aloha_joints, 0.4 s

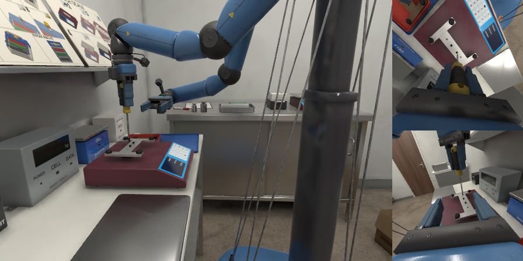R joints 38 8 69 81 -102 75, 475 -249 208, 40 91 -10, 92 -40 0, 70. L joints -33 38 66 0 -105 62, 557 -98 256, 0 1 -100, -47 88 1, 32. Torso joints 831. Base. Camera 463 740 363, -16 -96 -25, -99 17 -1
[-0.583, 0.671, 1.159, -0.006, -1.834, 1.074, 0.34, 0.658, 0.133, 1.206, 1.414, -1.782, 1.305, 0.74, 0.831, 0.000, 0.000, 0.000]

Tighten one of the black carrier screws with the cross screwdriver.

[-0.589, 0.666, 1.152, 0.000, -1.815, 1.132, 0.00, 0.673, 0.144, 1.166, 1.449, -1.801, 1.284, 0.74, 0.831, 0.000, 0.000, 0.000]
